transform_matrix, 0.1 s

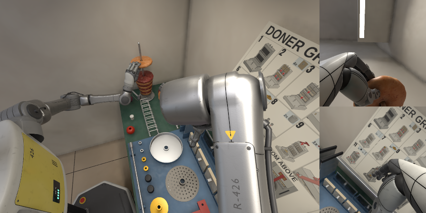R 620 -170 510, 0 0 -100, 100 0 0, 104, tips 9 -10 133, 25 112 135, 7 113 135, -11 113 131. L 654 501 333, 79 59 19, 10 19 -98, 13, tips 16 -35 133, 21 -65 135, 6 -64 135, -11 -63 131. Base. Camera 400 -318 899, 28 60 -75, 88 -46 -4
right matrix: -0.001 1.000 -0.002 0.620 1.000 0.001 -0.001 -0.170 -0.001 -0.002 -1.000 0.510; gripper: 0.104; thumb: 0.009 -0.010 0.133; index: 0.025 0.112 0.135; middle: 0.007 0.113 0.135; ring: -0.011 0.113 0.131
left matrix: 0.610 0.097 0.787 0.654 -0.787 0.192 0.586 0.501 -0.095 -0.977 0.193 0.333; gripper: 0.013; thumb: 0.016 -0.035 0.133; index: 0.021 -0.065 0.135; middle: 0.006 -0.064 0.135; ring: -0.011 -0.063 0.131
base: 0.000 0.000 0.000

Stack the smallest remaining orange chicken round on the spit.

right matrix: -0.001 1.000 -0.002 0.620 1.000 0.001 0.001 -0.170 0.001 -0.002 -1.000 0.511; ring: -0.011 0.114 0.131
left matrix: 0.611 0.094 0.786 0.654 -0.786 0.192 0.588 0.502 -0.096 -0.977 0.191 0.290; gripper: 0.000; thumb: 0.010 -0.071 0.116; index: 0.021 -0.041 0.124; middle: 0.006 -0.054 0.130; ring: -0.011 -0.058 0.129
